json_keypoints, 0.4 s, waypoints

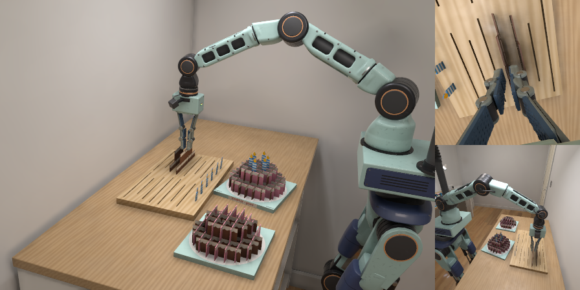R 674 -42 101, 1 -1 -100, 100 -3 1, 10. Base. Camera 212 1281 669, 24 -90 -37, -96 -28 6
{"arm": {"points": [673.4, -40.5, 221.5, 659.1, -41.4, 101.4, 689.1, -42.3, 101.6]}, "base": [0.0, 0.0, 0.000]}

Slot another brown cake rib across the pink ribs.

{"arm": {"points": [673.0, -42.0, 211.7, 658.4, -41.7, 91.6, 688.4, -42.7, 91.7]}, "base": [0.0, 0.1, 0.000]}
